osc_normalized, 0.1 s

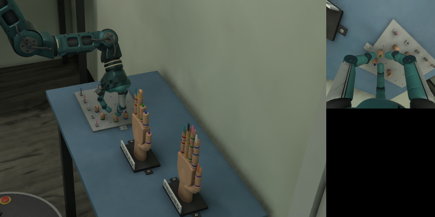R 418 207 61, 0 0 -100, -71 70 0, 26, tips 0 -22 152, 19 11 152, -19 11 152. Base. Camera 905 -1133 1088, -19 79 -58, 96 27 5

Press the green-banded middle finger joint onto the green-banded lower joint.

[0.000, 0.000, 0.000, 0.000, 0.000, 0.000, 0.64, 0.000, 0.000, 0.000, 0.000, 0.000, 0.000, 0.000, 0.000, 0.000, 0.000, 0.000, 0.000]
